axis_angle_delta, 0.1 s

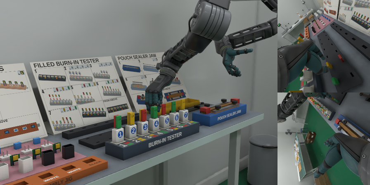R -13 -20 257, -84 54 2, 38 62 -68, 96, tips 15 -12 123, 21 106 124, 4 106 125, -13 107 122. L 288 278 79, 0 0 -100, -37 -93 0, 15, tips 15 -26 125, 15 -68 125, 6 -43 74, -10 -40 66. Base. Camera -150 1523 391, 37 -91 -18, -93 -37 0

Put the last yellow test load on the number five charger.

right position: 0.0 0.0 0.0; thumb: 0.0 0.0 0.0; index: 0.0 0.0 0.0; middle: 0.0 0.0 0.0; ring: 0.0 0.0 0.0
left position: 0.0 0.0 -1.4; rotation: 0.04 0.04 -1.00 0.5; gripper: 1.3; thumb: 0.0 -0.3 0.0; index: 0.0 0.4 0.0; middle: 0.0 0.0 0.0; ring: 0.0 0.0 0.0
base: 0.0 0.0 0.0
